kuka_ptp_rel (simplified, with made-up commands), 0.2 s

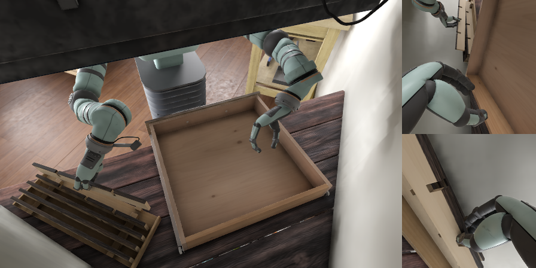R joints 61 37 -19 82 53 -141 96, 630 -366 930, -14 -37 -92, 77 -63 13, 4, tips 13 31 104, 19 47 105, 4 48 105. L joints 81 40 -41 57 118 -71 -63, 713 116 971, 52 -14 -84, 7 99 -12, 36, tips 13 -15 104, 18 -63 105, 4 -64 105. Torso joints 189. Base. Camera 997 -155 1452, -62 19 -76, 33 94 -3

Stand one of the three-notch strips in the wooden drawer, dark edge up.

R: PTP_REL {A1 -1.01, A2 -0.96, A3 0.53, A4 2.82, A5 -0.19, A6 -3.00, A7 0.91}
R: GRIP(0.0)
L: PTP_REL {A1 -0.01, A2 0.03, A3 0.00, A4 0.06, A5 -0.01, A6 0.01, A7 0.03}
L: GRIP(36.3)
